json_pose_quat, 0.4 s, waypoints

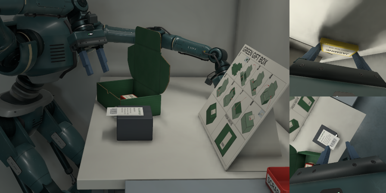R 382 -200 209, 47 -18 -87, -34 -94 1, 50. L 730 243 17, 49 -31 -81, 54 84 1, 99. Base. Camera 981 -1169 487, -39 87 -30, 91 42 2
{"right": {"position": [0.382, -0.200, 0.209], "rotation": [0.048, 0.952, -0.166, 0.253], "gripper": 0.050}, "left": {"position": [0.730, 0.243, 0.017], "rotation": [0.294, 0.270, 0.913, -0.084], "gripper": 0.099}, "base": [0.000, 0.000, 0.000]}

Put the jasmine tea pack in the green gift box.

{"left": {"position": [0.728, 0.246, 0.067], "rotation": [0.294, 0.271, 0.913, -0.083], "gripper": 0.096}}
